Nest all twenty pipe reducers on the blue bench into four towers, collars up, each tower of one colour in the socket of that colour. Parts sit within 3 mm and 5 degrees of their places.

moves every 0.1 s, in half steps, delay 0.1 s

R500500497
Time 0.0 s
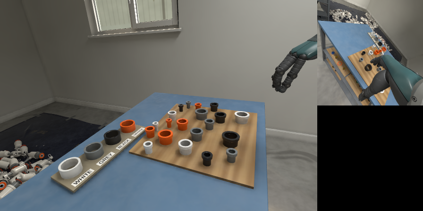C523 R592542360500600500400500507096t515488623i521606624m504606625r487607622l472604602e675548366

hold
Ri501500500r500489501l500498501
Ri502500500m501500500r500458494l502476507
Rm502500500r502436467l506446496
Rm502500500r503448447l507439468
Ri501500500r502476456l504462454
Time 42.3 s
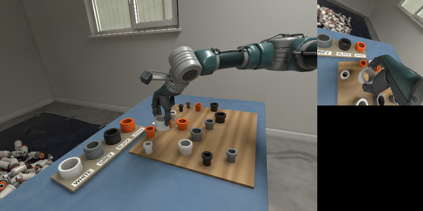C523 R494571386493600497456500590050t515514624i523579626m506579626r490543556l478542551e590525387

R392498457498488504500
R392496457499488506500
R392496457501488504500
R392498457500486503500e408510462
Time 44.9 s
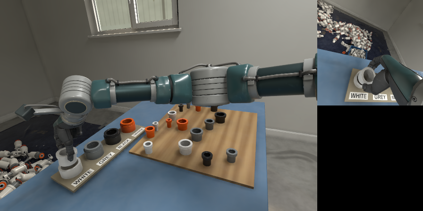C523 R424579358487599491433498574050t515514624i523579626m506579626r490543556l478542551e530536357

R503506500
R506504501502500499500
R504504499504500495500
R501506494507500492500
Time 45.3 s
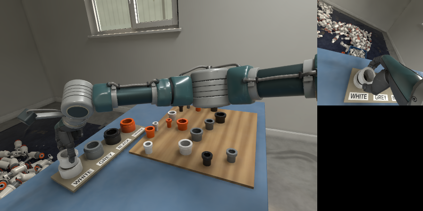C523 R424581359487599493433497574050t515514624i523579626m506579626r490543556l478542551e530537357

R497514492512500489500
R494520492513500488500t501510499i499495500m500495499
R497520492510500487500t500504500i500498500m500498500
R499516496507500492500t500499500i500501500m500501500
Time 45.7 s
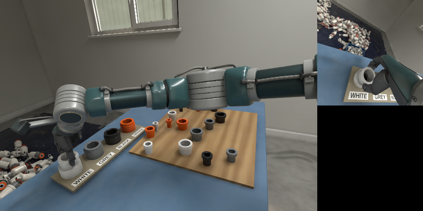C523 R423583358494600499433497574050t515514624i523580626m506579626r490543556l478542551e527536353

R500508497t500499500i500501500m500501500
R503504498t500498500i500502500m500502500
R502502496t500498500i500503500m500503500
Rt500495500i500505500m500506500r500499501l500499501
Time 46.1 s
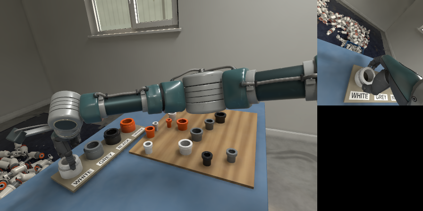C523 R423586358498600502433497574054t515512625i524581626m506581626r490543556l478542551e525537350

Rt500495500r500499502l500500503
Rr500498506l500499503
R503494498r500499504l501498506
R504474499r500499507
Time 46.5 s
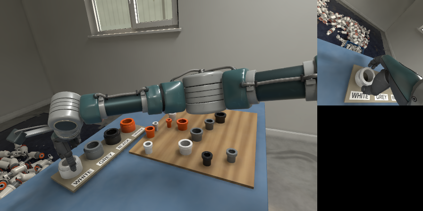C523 R423586358498600502433497574064t515507625i524586626m506586626r490542558l478541553e525537350

R512454503500502500500l500500503
R540448520500506500500r500499503l500500502e523480540
R572458538500510500500t500502500i500499500m500497500r500500502l501500502e551486567
R594474551499514498500t500504500i500496500m500496500
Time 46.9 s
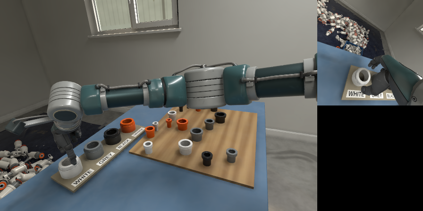C523 R426579359498600502434497575065t515506625i524586626m506587626r490541565l478540558e528534355

R601488554499514498500r500500501
R601496554500514497500t500501500i500501500
R601498554500514497500t500506500i500498500m500496499r500500499l500500499
R601500554499514498500t499500500i500500499m500499500r501500500l500499500
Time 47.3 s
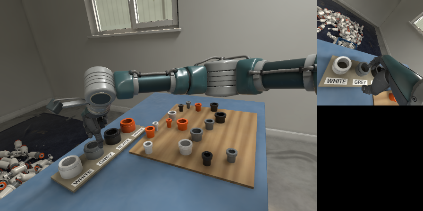C523 R446576371498600502442497581058t515510625i524583626m506583626r490540566l479539560e543534370

R601500554499516498500t500504499i500497499m500497499r500500499l500500499e585488549
R600500555499516498500t500499500i500500499m500501500r500500501l500500501
R600498555499514498500i500500501m500501500
R601500554499514498500
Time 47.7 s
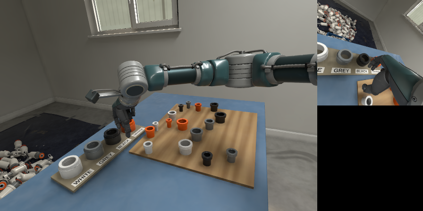C523 R466576383498600502451498587053t515513624i524581625m506580625r490540566l479539559e561532380

R601498554499514498500
R600500555499514498500
R600500555499514498500
R598500553499514498500
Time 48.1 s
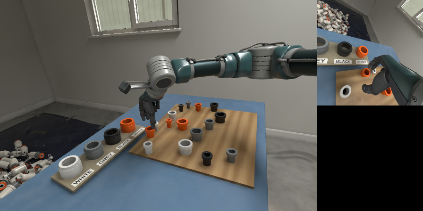C523 R487576395499600501460499592056t515511625i524582626m506582625r490540567l478539560e580529386

R598500553499514498500
R597508552499514498500
R589516548500514500500
R565526533500510500500
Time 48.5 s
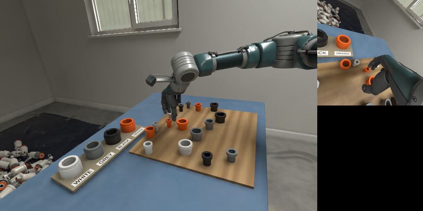C523 R509577408500600500471500596056t515511625i524582626m506582625r490540567l478539560e603520387

R540530520500506500500
R519522508
hold
hold
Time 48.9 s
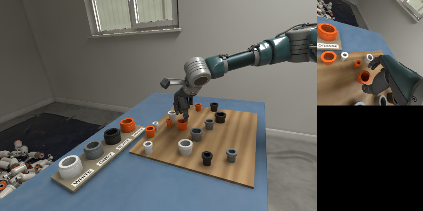C523 R517583412500600500474500597056t515511625i524582626m506582625r490540567l478539560e606518387

hold
R500512497
R499524498
R499530498
R500524497t500502500i500498500m500497500
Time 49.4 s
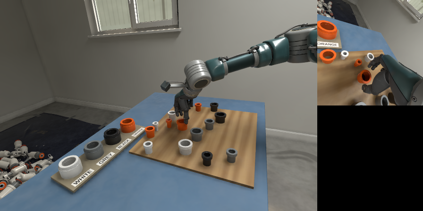C523 R517585412500600500474500597056t515511625i524582626m506582625r490540567l478539560e606519387

R502514496t500508500i500493500m500491500
R502506496t500512500i500489500m500488500
Rt500511500i500488500m500489500
Rt500499500m500500499
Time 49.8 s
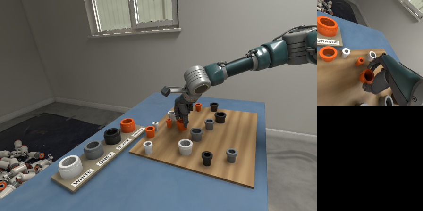C523 R516589412500600500474500597043t515517625i524576626m506575626r490540567l478539560e605519387

R500500497t500504499i500497499m500498499r500500499l501500499
Rt501511498i499497498m500497498r500500497l501500497
Rt501513498m500496499
Rt501509498m500497499r500500497l501500497
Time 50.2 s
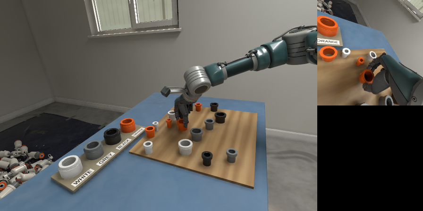C523 R516589412500600500474500597041t515517625i524573626m506573625r490540566l479539559e605520387

R502488499t501509498i499495499m500496499r500500497l501500497
R502468499t501509499r500500497
R496442498500502500500t501510499m500495499r500500497l500500498
R488422497t501512498i499494499m500494498r500500497l500500498
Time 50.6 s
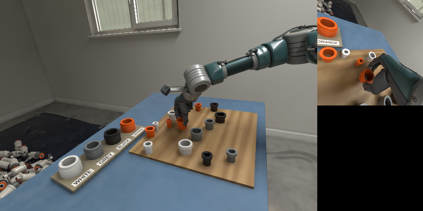C523 R516587412500600500474500597041t515518624i524574625m506573625r490540562l479539555e605519387

R463426501t501513498i499493499l500500498
R431446505r500501497l500501498
R406470506m500494499e408534505
R398482507l500501499
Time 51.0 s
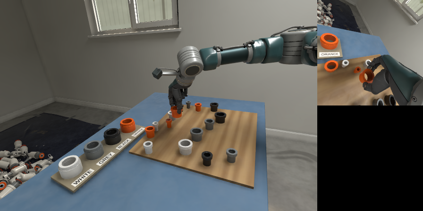C523 R509573413500600500475500597040t515518624i524573625m506573625r490540559l479539553e599521388

R398486507
R399492506r499501499l500501499
R398494507503502500500
R398496507
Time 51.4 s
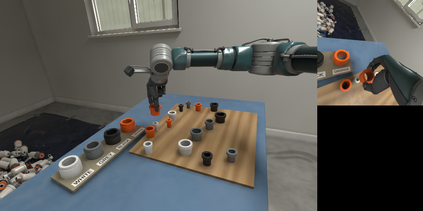C523 R484570415501600500475501597040t515518624i524573625m506573625r490541557l478541551e572529384

R399500506r500501499
R405508507
R424518505
R450528503
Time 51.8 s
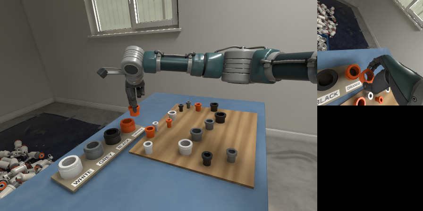C523 R466571416501600500476501597040t515518624i524573625m506573625r490542556l478541551e555530378

R477524503
R494512502
Rt500509499i500496500m500495499l500501500
Rr500501500
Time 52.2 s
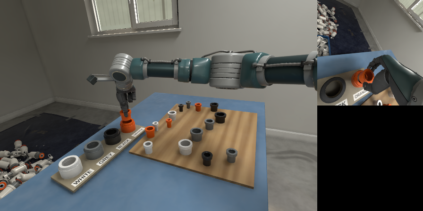C523 R459575417501600500476500597040t515518624i524573625m506573625r490542556l478541551e547531373

hold
R500502497i499495499e493494498
R500510497502502499500
R502514499503502498500
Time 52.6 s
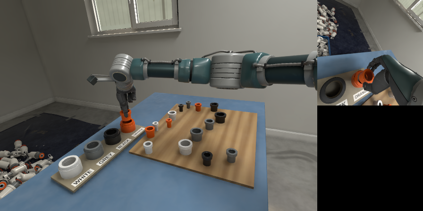C523 R458576417501600501476500597041t515518624i524573626m506573625r490543556l478542551e547531373

R503518498
R503520498
R503522498
R502522496t500505499i500498499m500498499
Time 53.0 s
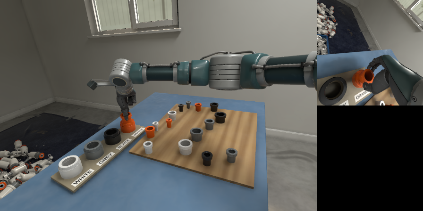C523 R458580417502600502477499597040t515518624i524573626m506573625r490543556l478542551e546532372

R502518496t501500500i500499500m500499500
R502512496t500499500i500501500m500501500
Rt500498500i500502500m500502500
R503500498t500498500i500503500m500503500
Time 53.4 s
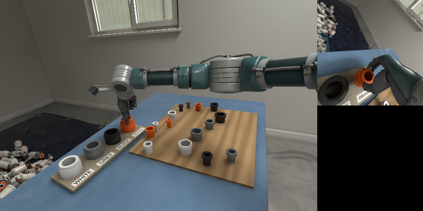C523 R458584417502600502477499597043t516516624i524574626m506573625r490543556l478542551e546534372

Rt500497500i500503500m500503500
R502500499t500495500i500507500m500509500r500498503l501498502
Rt500497500i500505500m500509500r500499503l500499503
Rm500506500r500498507l501498505
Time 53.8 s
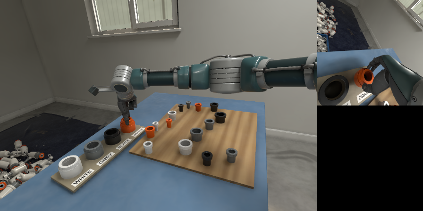C523 R458584417502600502477499597050t515513624i524578626m506577625r490543557l478542551e546534372

Rm500501500l500499503
R505484496m500499500r500500504
R506462498r500500502l500500502
R529448498t500501500m500499500r500500502
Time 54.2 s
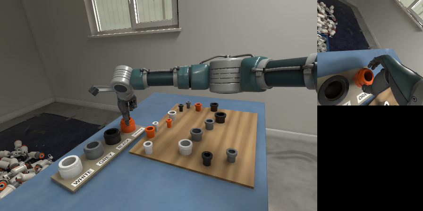C523 R459583417502600502477499597056t515511624i524581626m506583625r490541564l478540556e547533372

R566450498
R601466501t499500500i500501500l500500502
R618482503r500499501e616490550
R620494502497500500500e617482542
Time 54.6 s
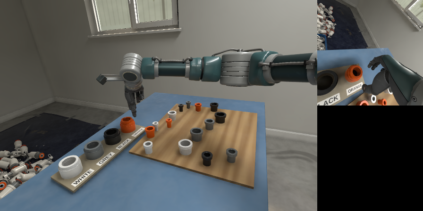C523 R470575418501600502477498597055t515512624i524582626m506582625r490541565l478540558e559531380

R620500502
R620502502l501499501
R621502501
R621502501498502501500
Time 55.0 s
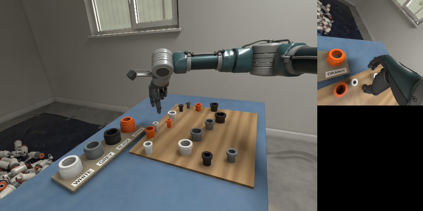C523 R494574419501600502477499597055t515512624i524582626m506582625r490540566l478540559e584527387

R621502501
R620500502
R620500502499502498500
R618502501
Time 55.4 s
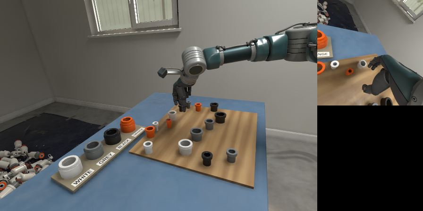C523 R519575420500600501477499597055t515512624i524582626m506582625r490540566l479539560e608516387

R618504501e595442463
R617506502498500501500e587444456
R612514503e578448454
R594524501
